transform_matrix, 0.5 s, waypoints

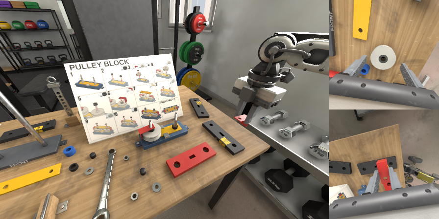R 438 -266 123, 0 0 -100, -91 -42 0, 25. L 177 468 54, 0 0 -100, -91 -42 0, 90. Base. Head 0 36. Camera 128 -1 378, 81 0 -58, -1 -100 0
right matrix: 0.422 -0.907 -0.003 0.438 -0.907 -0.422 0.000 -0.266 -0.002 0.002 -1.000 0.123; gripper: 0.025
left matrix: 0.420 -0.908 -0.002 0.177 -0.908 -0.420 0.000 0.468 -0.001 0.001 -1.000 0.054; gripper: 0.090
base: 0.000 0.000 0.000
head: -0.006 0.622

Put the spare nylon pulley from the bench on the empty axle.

right matrix: 0.422 -0.907 -0.003 0.438 -0.907 -0.422 0.002 -0.265 -0.003 0.002 -1.000 0.124; gripper: 0.001
left matrix: 0.431 -0.902 -0.001 0.180 -0.902 -0.431 0.002 0.470 -0.002 0.000 -1.000 0.014
head: -0.004 0.621
